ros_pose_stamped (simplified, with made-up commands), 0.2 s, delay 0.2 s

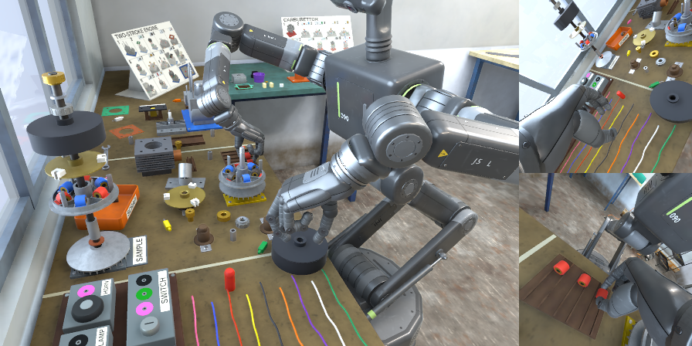R 358 -155 28, 1 0 -100, -99 14 -1, 6, tips 15 31 124, 15 61 126, 7 43 74, -10 40 66, -21 39 60. L 506 368 175, 0 0 -100, -77 64 0, 34, tips 15 -22 125, 24 -71 126, 6 -71 125, -10 -41 66, -21 -39 60. Base. Camera 779 758 555, -39 -78 -50, -90 44 1
right_pose: {position: {x: 0.3584, y: -0.1550, z: 0.0278}, orientation: {x: -0.657, y: 0.754, z: -0.002, w: 0.002}}
right_gripper: {position: 0.0063}
right_thumb: {thumb_x: 0.0150, thumb_y: 0.0307, thumb_z: 0.1241}
right_index: {index_x: 0.0154, index_y: 0.0608, index_z: 0.1259}
right_middle: {middle_x: 0.0066, middle_y: 0.0432, middle_z: 0.0738}
right_ring: {ring_x: -0.0098, ring_y: 0.0402, ring_z: 0.0657}
right_little: {little_x: -0.0210, little_y: 0.0388, little_z: 0.0596}
left_pose: {position: {x: 0.5064, y: 0.3682, z: 0.1754}, orientation: {x: -0.423, y: 0.906, z: 0.000, w: 0.001}}
left_gripper: {position: 0.0338}
left_thumb: {thumb_x: 0.0149, thumb_y: -0.0222, thumb_z: 0.1247}
left_index: {index_x: 0.0243, index_y: -0.0712, index_z: 0.1256}
left_middle: {middle_x: 0.0057, middle_y: -0.0708, middle_z: 0.1249}
left_ring: {ring_x: -0.0095, ring_y: -0.0406, ring_z: 0.0664}
left_little: {little_x: -0.0209, little_y: -0.0387, little_z: 0.0599}
base: {forward: 0.0000, left: 0.0000, turn_left: 0.000}

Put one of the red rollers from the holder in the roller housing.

right_pose: {position: {x: 0.3583, y: -0.1551, z: 0.0280}, orientation: {x: -0.657, y: 0.754, z: -0.002, w: 0.002}}
right_gripper: {position: 0.0000}
right_thumb: {thumb_x: 0.0160, thumb_y: 0.0418, thumb_z: 0.1214}
right_index: {index_x: 0.0177, index_y: 0.0482, index_z: 0.1220}
right_middle: {middle_x: 0.0066, middle_y: 0.0432, middle_z: 0.0708}
right_ring: {ring_x: -0.0098, ring_y: 0.0402, ring_z: 0.0627}
right_little: {little_x: -0.0210, little_y: 0.0388, little_z: 0.0566}
left_pose: {position: {x: 0.5066, y: 0.3684, z: 0.1752}, orientation: {x: -0.423, y: 0.906, z: 0.000, w: 0.001}}
left_thumb: {thumb_x: 0.0146, thumb_y: -0.0220, thumb_z: 0.1247}
left_index: {index_x: 0.0242, index_y: -0.0705, index_z: 0.1256}
left_middle: {middle_x: 0.0057, middle_y: -0.0704, middle_z: 0.1249}
left_ring: {ring_x: -0.0096, ring_y: -0.0406, ring_z: 0.0655}
left_little: {little_x: -0.0207, little_y: -0.0386, little_z: 0.0600}
